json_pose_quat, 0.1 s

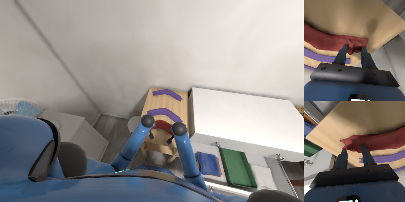R 416 -112 331, 32 -13 -94, 38 92 0, 44. L 431 111 331, 32 10 -94, -29 96 0, 44. Base. Head 11 52. Camera 104 15 1054, 61 12 -78, 20 -98 0
{"right": {"position": [0.416, -0.112, 0.331], "rotation": [0.170, 0.192, 0.966, -0.033], "gripper": 0.044}, "left": {"position": [0.431, 0.111, 0.331], "rotation": [0.170, -0.145, 0.974, 0.025], "gripper": 0.044}, "base": [0.000, 0.000, 0.000], "head": [0.200, 0.900]}

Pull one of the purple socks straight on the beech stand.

{"right": {"position": [0.412, -0.110, 0.343]}, "left": {"position": [0.427, 0.110, 0.342], "rotation": [0.171, -0.145, 0.974, 0.026]}}
